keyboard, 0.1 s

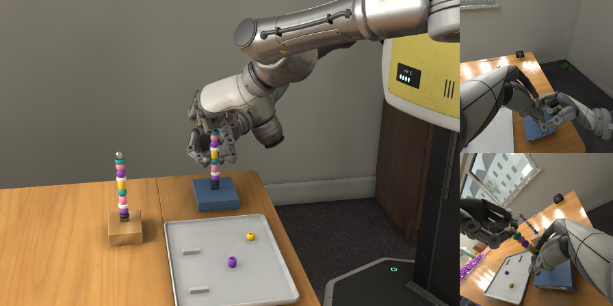R -30 533 1112, 12 28 -95, -99 0 -13, 3, tips 17 37 122, 19 64 123, 7 49 67, -11 46 60. L -30 458 1116, -9 86 51, 98 0 18, 1, tips 18 -39 123, 19 -63 125, 7 -48 69, -11 -46 60. Base. Camera 617, 0 42 91, 100 0 0

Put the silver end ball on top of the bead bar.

R> x3 L> z53 thumb -2 18 2 index 2 -17 1 middle 0 -26 25 ring 0 1 4
